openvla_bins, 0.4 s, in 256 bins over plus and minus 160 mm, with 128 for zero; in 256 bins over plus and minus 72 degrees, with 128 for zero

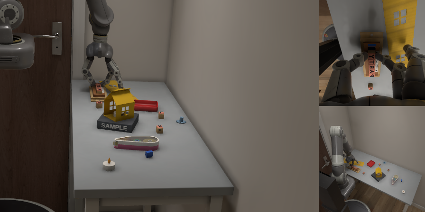R -261 -103 2009, -9 94 32, 99 4 15, 17, tips 0 -22 176, 30 95 176, 0 18 177, -30 95 176. Camera 617, 8 -94 -32

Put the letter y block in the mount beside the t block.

128 128 128 128 128 128 31 128 121 130 128 128 128 128 139 131 128 128 128
